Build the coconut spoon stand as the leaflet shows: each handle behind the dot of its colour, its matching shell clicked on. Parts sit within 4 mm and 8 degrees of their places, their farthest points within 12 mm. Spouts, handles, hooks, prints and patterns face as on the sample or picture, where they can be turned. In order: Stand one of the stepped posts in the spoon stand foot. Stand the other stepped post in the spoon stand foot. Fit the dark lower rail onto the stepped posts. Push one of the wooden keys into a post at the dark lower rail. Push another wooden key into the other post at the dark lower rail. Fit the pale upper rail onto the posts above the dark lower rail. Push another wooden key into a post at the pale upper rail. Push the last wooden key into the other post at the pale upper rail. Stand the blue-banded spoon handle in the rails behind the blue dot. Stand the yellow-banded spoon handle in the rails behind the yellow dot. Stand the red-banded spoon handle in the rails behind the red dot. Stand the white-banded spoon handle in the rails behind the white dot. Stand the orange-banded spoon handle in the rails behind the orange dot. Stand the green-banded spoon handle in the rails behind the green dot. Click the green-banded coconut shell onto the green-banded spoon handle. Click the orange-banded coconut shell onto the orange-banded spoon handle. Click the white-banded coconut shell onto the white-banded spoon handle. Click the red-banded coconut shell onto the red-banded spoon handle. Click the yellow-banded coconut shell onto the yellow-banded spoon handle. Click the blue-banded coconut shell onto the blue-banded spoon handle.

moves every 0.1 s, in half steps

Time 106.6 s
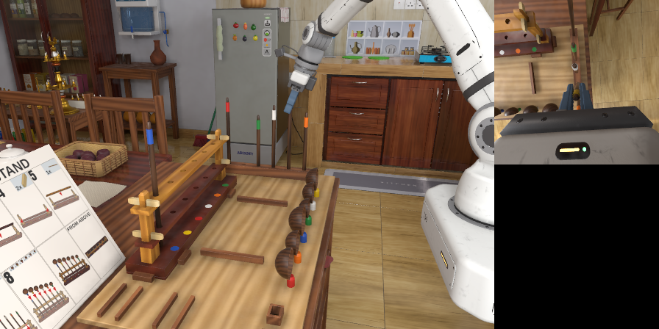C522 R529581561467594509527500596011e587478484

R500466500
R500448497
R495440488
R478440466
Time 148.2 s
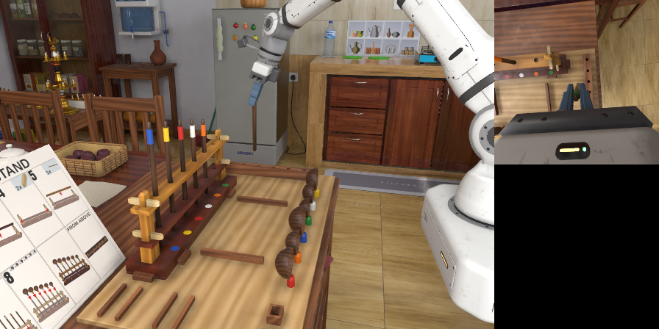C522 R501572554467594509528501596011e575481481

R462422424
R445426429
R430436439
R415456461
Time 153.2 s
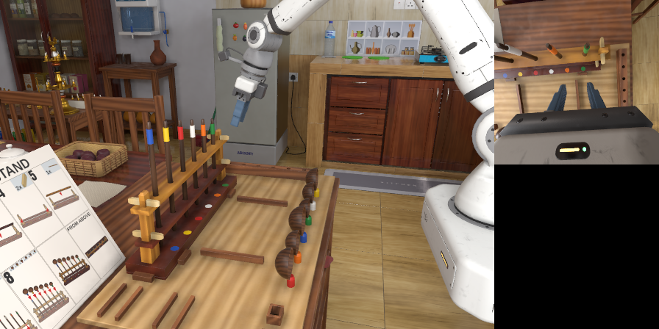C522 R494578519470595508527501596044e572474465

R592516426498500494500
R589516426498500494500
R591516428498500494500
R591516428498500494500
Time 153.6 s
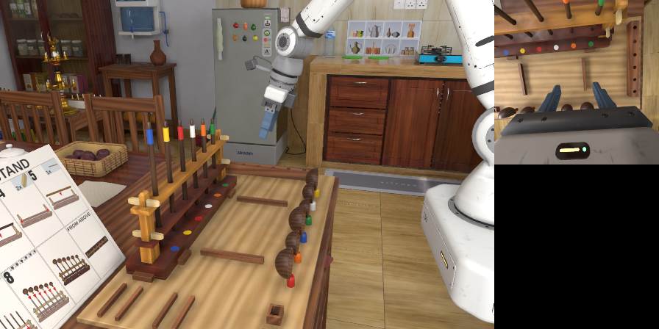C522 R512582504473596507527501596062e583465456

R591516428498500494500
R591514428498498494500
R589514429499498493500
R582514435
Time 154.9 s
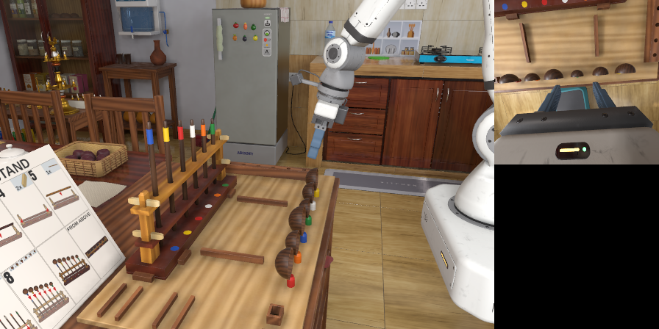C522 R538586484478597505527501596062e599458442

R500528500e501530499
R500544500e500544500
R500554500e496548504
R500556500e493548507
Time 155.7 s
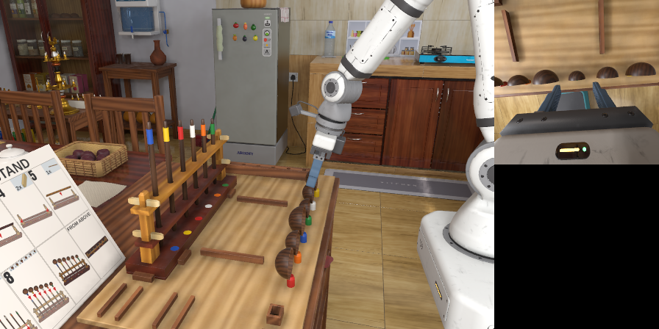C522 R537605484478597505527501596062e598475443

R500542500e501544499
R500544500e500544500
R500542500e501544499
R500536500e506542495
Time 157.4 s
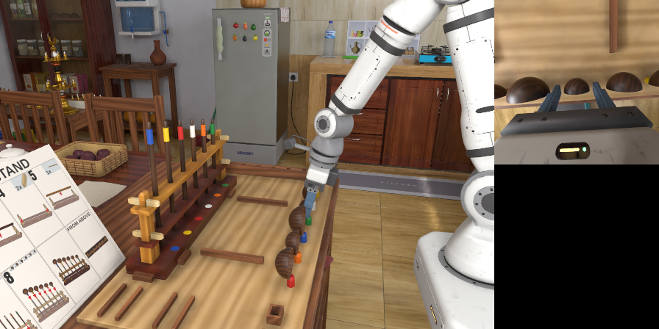C522 R535625484479598505527500596062e591491448

hold
hold
R500498500500502500460
R500500500500502500460
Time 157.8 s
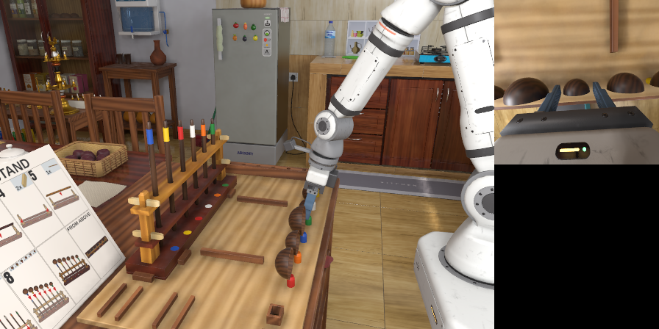C522 R535625484479598506528500596062e591491448

R500500500500500500460
R500500500500500500460
R500500500500500500490
R500500500500500500490
R500500500500500500490
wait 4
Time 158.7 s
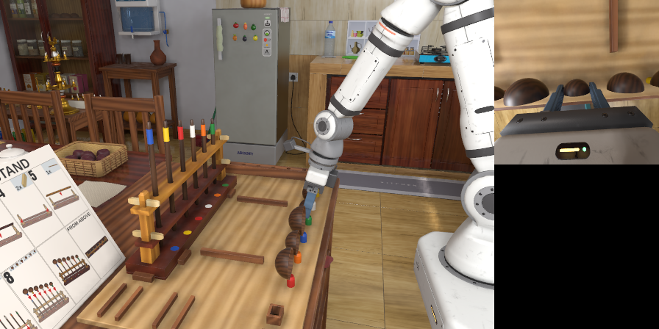C522 R535626484479598506528500596048e590491448

R500486500
R499470501
R490450506
R479438516
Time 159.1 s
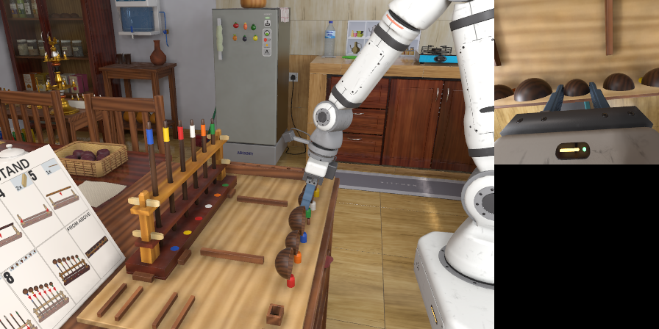C522 R534618485479598506528500596048e594490446

R460430530
R445426543
R434426553500498503500
R432426553
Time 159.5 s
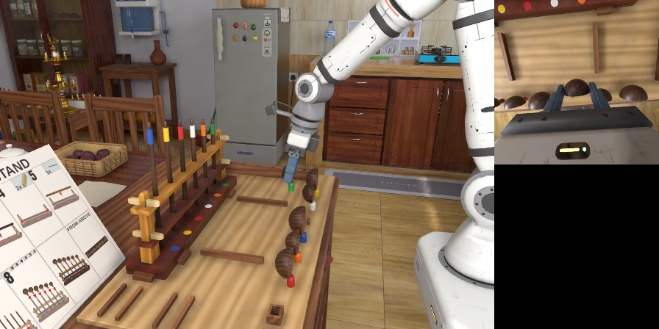C522 R523604494478597505527501596048e595489445

R432428553
R432428553
R432430555
R432428555501500501500
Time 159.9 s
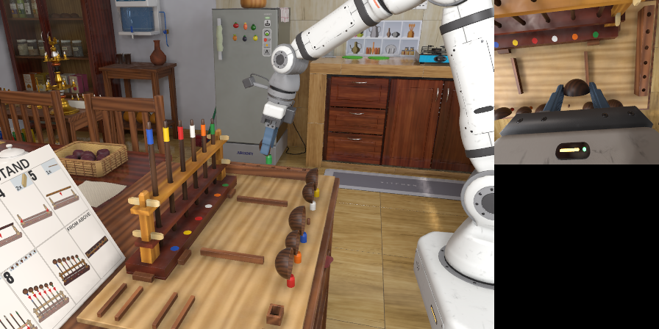C522 R509589505478597505527501596048e590491449

R432430553
R430432554
R429434555501500501500
R427436557
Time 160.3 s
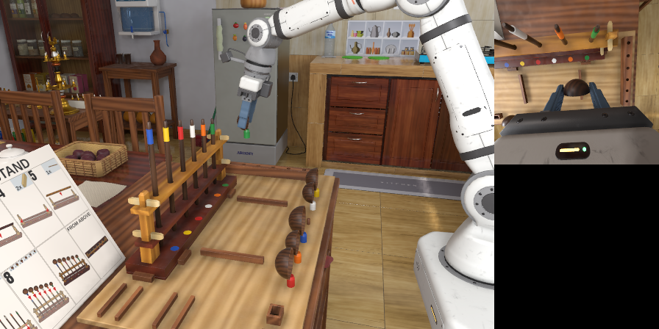C522 R494576515477597505527501596048e582496455

R426440558
R423444561501500504500
R421456562
R426468558
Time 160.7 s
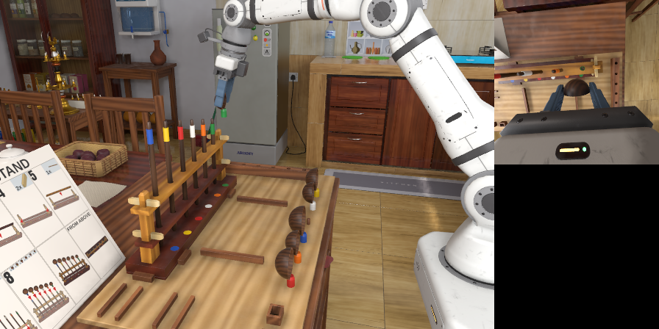C522 R479565527476597506526501596048e569506465

R443484545
R461496529
R482500513
R494500505
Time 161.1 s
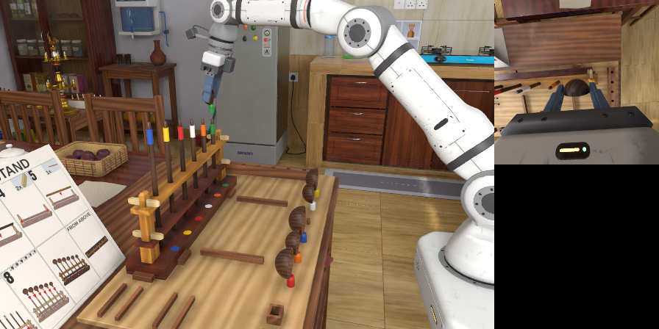C522 R472565532476597506526501596048e560516472

hold
hold
R500512500503500500500
R501524501506502500500
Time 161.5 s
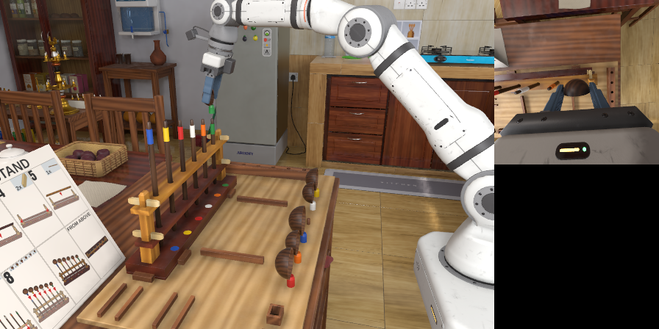C522 R472565533475597506526500596048e561515472

R501530501
R501526501
R500522500
R500520500500500500510
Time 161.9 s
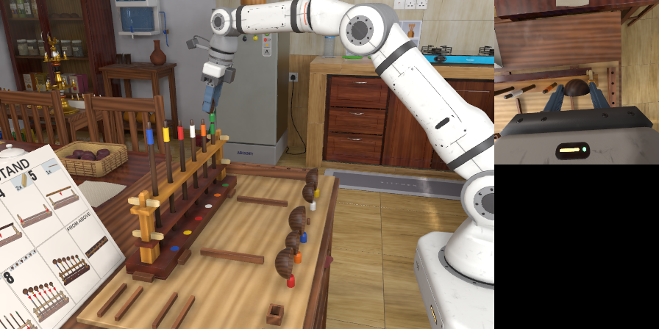C522 R472572533475597508527499596048e561514471

R500512500500500500508
hold
hold
R501496499
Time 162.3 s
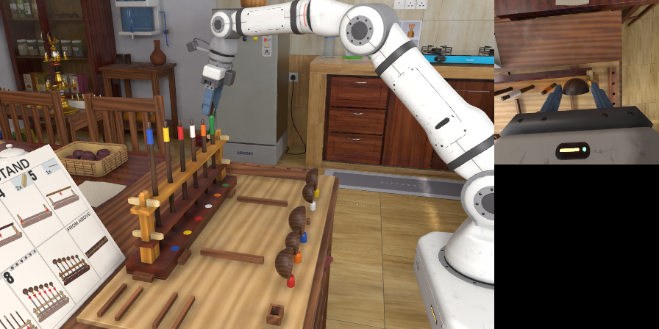C522 R472573533476597508527499596056e561514471

R504482499
R507468496
R506460498498500494500
R500462500495500488460
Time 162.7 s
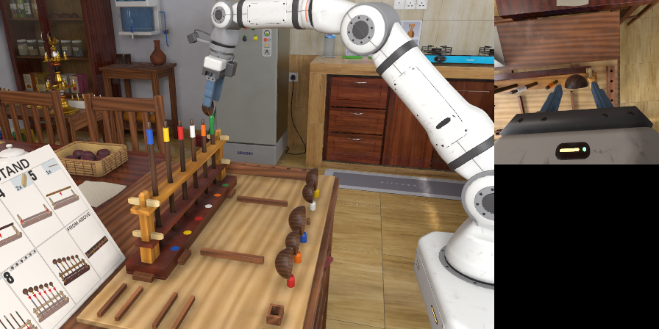C522 R473566532478597508527499596056e561514471

R493472504492500485460
R494480502492500488460
R499488501496498493465
hold
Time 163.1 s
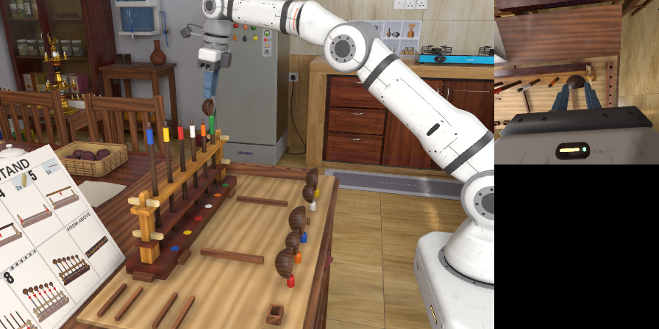C522 R472563533485599504526500596025e555523475

R501500499499500499500
hold
hold
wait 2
R499510499
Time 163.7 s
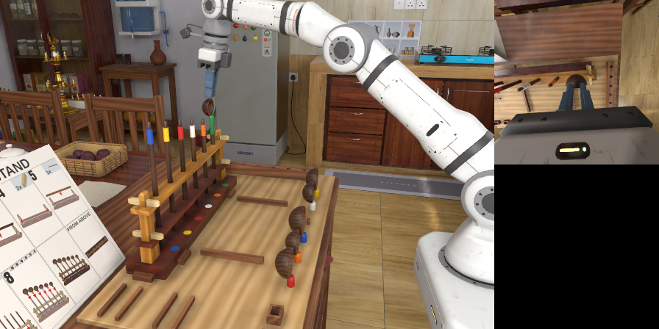C522 R472563533485599503527501596013e554524476

R499522499
R497532500499500499500
R499540501497500497500
R496548504
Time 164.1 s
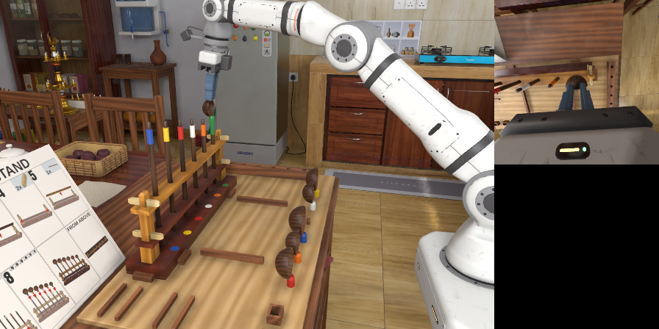C522 R472565532485599503527501596013e554523475

R496552504498500494500
hold
hold
R494552505
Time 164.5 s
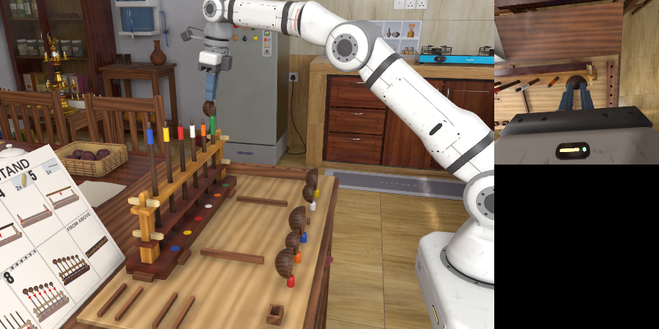C522 R473565532485599504527500596013e554523475

hold
hold
R493554507
R491556505
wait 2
R496540504496500496500
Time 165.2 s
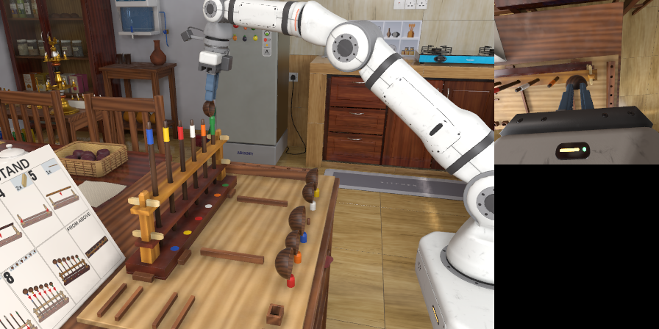C522 R473565532485599504527500596013e554523475

R497522503497500497500
R499500501499500499500
R503480497500500500500
R511474482
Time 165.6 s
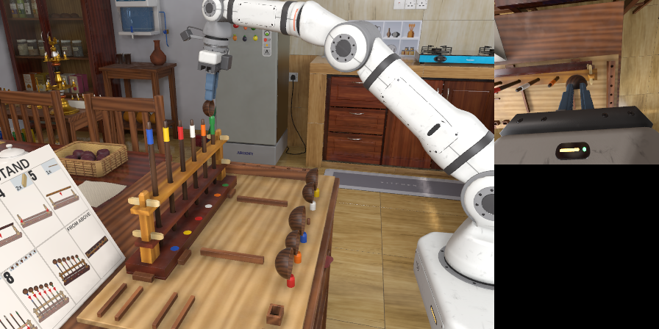C522 R473564532485599503527501596013e555523475

R523478463501500501540
R536504438501500501540
R547526421501500501540
R557538407500498503540
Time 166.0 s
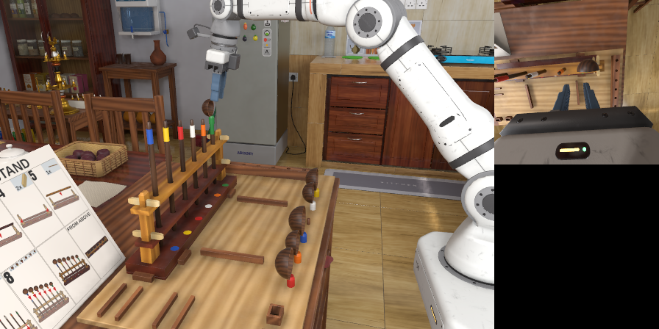C522 R479563522484599504527500596030e565508465

R557542401500498503536
R560546402
R558548400
R557548401500500500500
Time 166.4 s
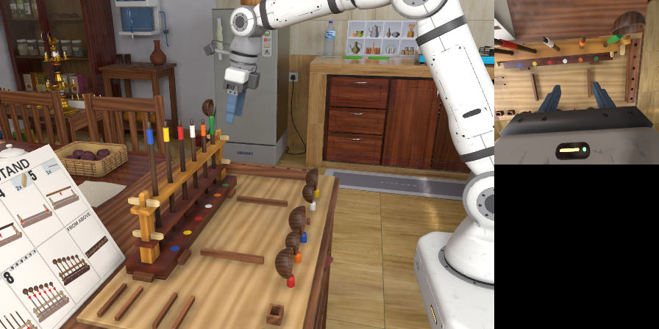C522 R491572502482598505526500596066e580495451

R555550403
R557554404500500500500
R558556406499500501500
R554558407500500503500
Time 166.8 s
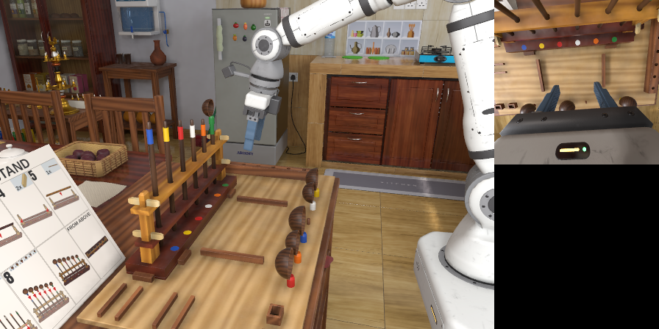C522 R502582482482598505526500596066e592489441

R552560408
R551564410
R552568411499500501500
R552570414
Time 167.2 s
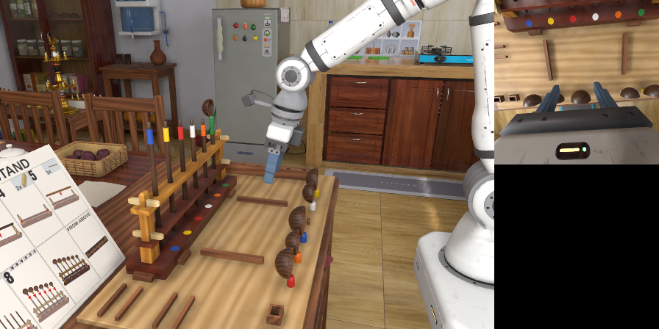C522 R513595464480598506527500596066e599487434

R550572415501498501500
R546572419
R544570423
R535556443499500501500
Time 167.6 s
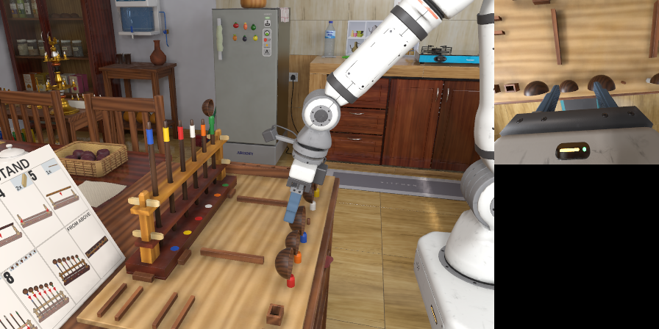C522 R523609448480598507526499597066e601487431

R524538460
R510520481
hold
R500500500
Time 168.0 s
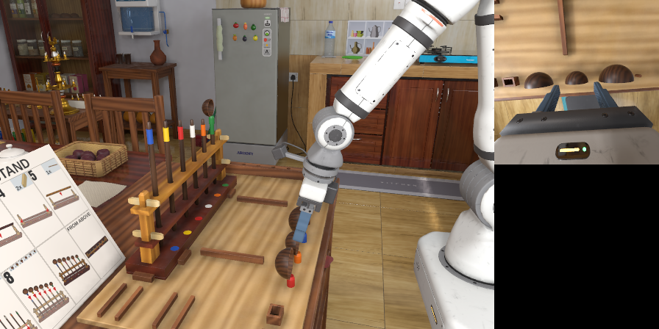C522 R526615442479598507526499597066e600487430

hold
hold
R497510503
R494522502499502499500
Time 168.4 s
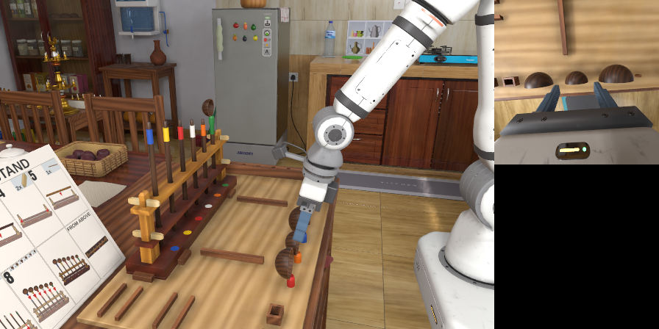C522 R526615442479598506526499597066e599487430

R491534502
R489540502
R491538502
R494530502
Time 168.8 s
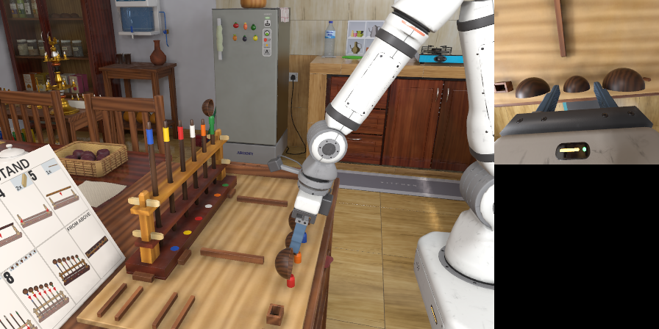C522 R524623443480598506527500596066e590489432

R499516501
hold
R500500500
R500500500500500500460
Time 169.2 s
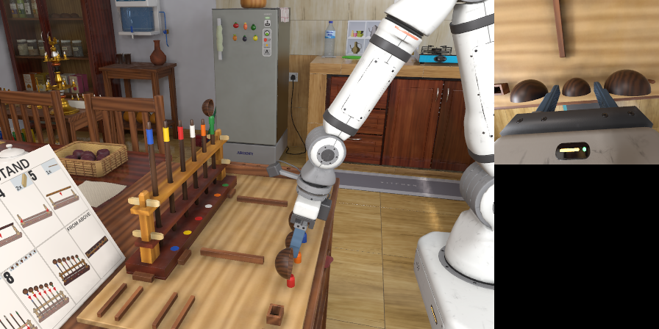C522 R524625443480598506527500596066e588490432

R500500500500500500460
R500500500500500500460
R500498500500500500460
R500500500500500500490
R500500500500500500490
